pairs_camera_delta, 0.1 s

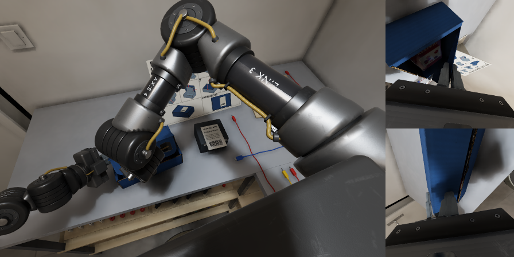R -194 114 571, -40 22 89, 62 78 9, 0. L -265 84 610, 42 -35 84, -24 -93 -27, 7. Base. Camera 671, 0 -60 -80

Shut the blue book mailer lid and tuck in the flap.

R: position x=-1 y=+9 z=+24 rotation rx=+3.1 ry=-2.7 rz=+2.0 | L: position x=+4 y=+12 z=+5 rotation rx=+6.3 ry=-0.8 rz=+1.2 grip=-6 | base forward=+0 left=+0 turn_left=+0.0
